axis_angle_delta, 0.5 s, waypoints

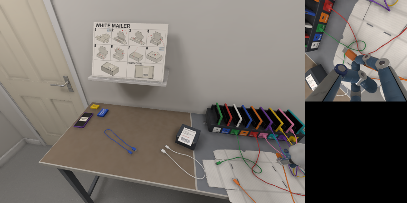R 439 -328 173, 43 1 -90, -90 -2 -43, 11, tips 0 27 99, 7 3 143, -6 2 144. Base. Camera 26 165 721, 79 13 -60, 17 -99 0

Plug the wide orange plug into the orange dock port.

position: 14.4 0.5 -8.6; rotation: -0.11 0.82 0.56 3.5; gripper: 0.0; thumb: 0.0 0.0 0.0; index: -0.4 -0.1 -0.2; middle: 0.5 0.0 -0.2
base: 0.0 0.0 0.0
